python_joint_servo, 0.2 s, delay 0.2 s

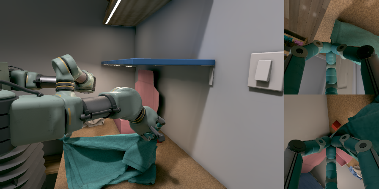R joints 90 46 -93 90 -94 37 43, 668 -145 148, 54 61 -58, -84 36 -41, 1, tips 0 -9 144, 7 3 143, -8 4 143. L joints 85 2 -73 109 -130 107 134, 365 -149 148, 0 -35 -94, 47 83 -31, 0, tips 0 7 143, 7 -4 143, -6 -5 143. Torso joints 266. Base. Camera 485 -735 385, 22 96 -17, 97 -23 1
right.servo_j([1.564, 0.803, -1.630, 1.575, -1.645, 0.648, 0.758])
right.gripper.move(0.001)
right.move_thumb(0.000, -0.009, 0.144)
right.move_index(0.007, 0.003, 0.143)
right.move_middle(-0.008, 0.004, 0.143)
left.servo_j([1.477, 0.028, -1.267, 1.896, -2.261, 1.865, 2.331])
left.gripper.move(0.000)
left.move_thumb(0.000, 0.007, 0.143)
left.move_index(0.007, -0.004, 0.143)
left.move_middle(-0.006, -0.005, 0.143)
torso.move(0.266)
base.move(0.000, 0.000, 0.000)

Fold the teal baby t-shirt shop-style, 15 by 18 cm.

right.servo_j([1.607, 0.702, -1.742, 1.631, -2.033, 0.690, 1.138])
right.gripper.move(0.012)
right.move_thumb(0.000, 0.007, 0.134)
right.move_index(-0.014, -0.009, 0.126)
right.move_middle(0.015, -0.008, 0.127)
left.servo_j([1.444, 0.095, -1.317, 1.965, -2.281, 1.867, 2.328])
left.gripper.move(0.011)
left.move_thumb(0.000, -0.009, 0.133)
left.move_index(-0.013, 0.008, 0.127)
left.move_middle(0.015, 0.008, 0.126)
